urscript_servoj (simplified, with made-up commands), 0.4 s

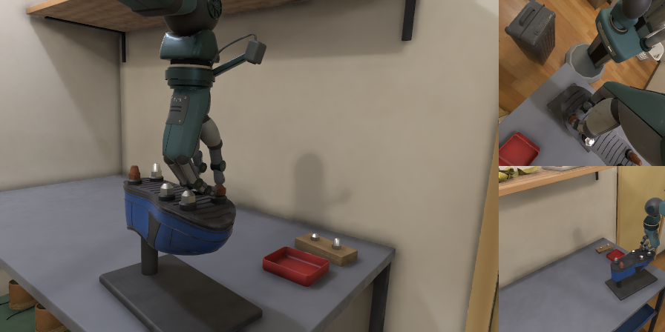R joints -33 16 83 81 -168, 504 265 214, 56 22 -80, -74 -29 -60, 0, tips 15 37 123, 16 58 125, 6 44 71. Torso joints 468. Base. Camera 291 -186 328, 51 84 -17, 86 -51 4
servoj([-0.5802, 0.2850, 1.4415, 1.4145, -2.9308])
rq_move(255)
set_thumb([0.015, 0.037, 0.123])
set_index([0.016, 0.058, 0.125])
set_middle([0.006, 0.044, 0.071])
set_torso([0.468])
set_base([0.000, 0.000, 0.0000])

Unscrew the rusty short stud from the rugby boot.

servoj([-0.5796, 0.2887, 1.4331, 1.4195, -2.9196])
set_thumb([0.015, 0.038, 0.123])
set_index([0.016, 0.056, 0.124])
set_middle([0.006, 0.044, 0.070])
set_base([0.000, 0.000, 0.0002])
